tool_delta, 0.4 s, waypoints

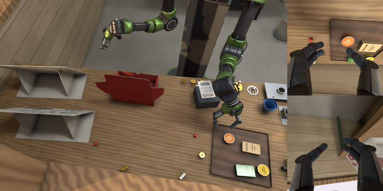R -321 974 979, -58 81 -7, 10 -1 -99, 39, tips 0 -29 146, 12 28 147, -12 28 146. L 356 945 382, -9 95 -30, 96 1 -27, 57, tips 0 38 146, 12 -36 146, -12 -36 147. Base. Camera 1057, -4 86 51, 100 4 0

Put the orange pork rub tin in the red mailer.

R500500500500500500499t500500500i500500500m500500500 L480553523496505491501t500500500i500500500m500500500 B500500500
